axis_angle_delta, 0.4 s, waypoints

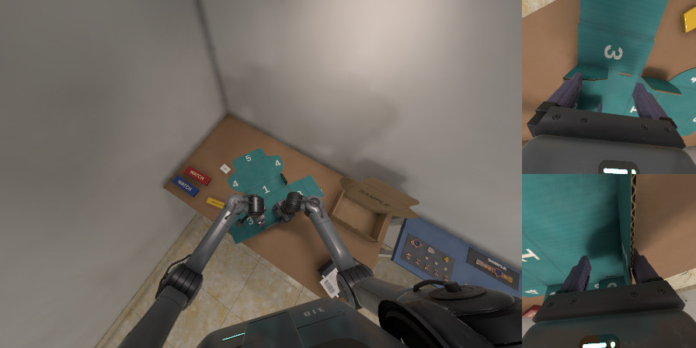R 321 -133 39, -7 25 -97, -97 -25 0, 70. L 344 -24 84, -2 -1 -100, 97 24 -2, 92. Base. Camera 215 -14 969, 35 -9 -93, -24 -97 0

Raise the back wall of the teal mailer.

right position: 0.1 -0.1 -3.1; rotation: 0.45 -0.78 -0.43 0.3
left position: -0.3 0.2 -0.6; rotation: 0.48 -0.87 0.11 1.0; gripper: 9.2
base: 0.0 0.0 0.0
